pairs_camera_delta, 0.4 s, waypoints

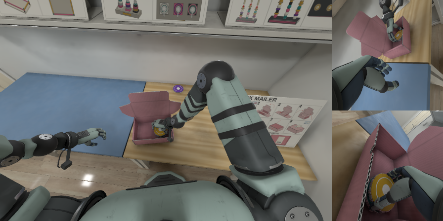R -41 125 702, -3 56 83, -91 -36 21, 79, tips 13 -9 104, 18 81 105, 4 85 105, -10 83 102. L -327 149 544, -1 50 86, -70 62 -37, 30, tips 13 -18 104, 18 -60 105, 4 -60 106, -11 -61 102. Base. Head -6 55. Camera 674, 0 -57 -82

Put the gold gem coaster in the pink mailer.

R: position x=+0 y=+0 z=+0 rotation rx=+0.0 ry=-0.1 rz=+0.1 grip=+1 thumb thumb_x=+0 thumb_y=-2 thumb_z=-1 index index_x=+0 index_y=+2 index_z=+0 middle middle_x=+0 middle_y=+3 middle_z=+0 ring ring_x=+0 ring_y=+3 ring_z=+0 | L: position x=+0 y=+0 z=+0 grip=+1 thumb thumb_x=+0 thumb_y=+0 thumb_z=+0 index index_x=+0 index_y=+0 index_z=+0 middle middle_x=+0 middle_y=+1 middle_z=-1 ring ring_x=+0 ring_y=+0 ring_z=+0 | base forward=+0 left=+0 turn_left=+0.0
